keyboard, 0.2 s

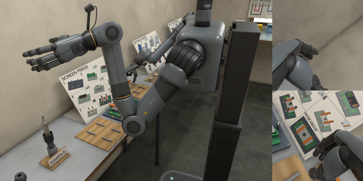R -59 656 1329, 0 100 0, -100 0 1, 28, tips 17 25 124, 25 69 125, 6 69 125, -13 40 66. L -301 198 646, -94 17 31, 28 -16 95, 96, tips 17 13 122, 29 -106 123, 6 -107 125, -18 -107 121. Base. Camera 1545, -1 48 88, 100 3 0

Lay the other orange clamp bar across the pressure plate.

R> a4 f8 w47 e12
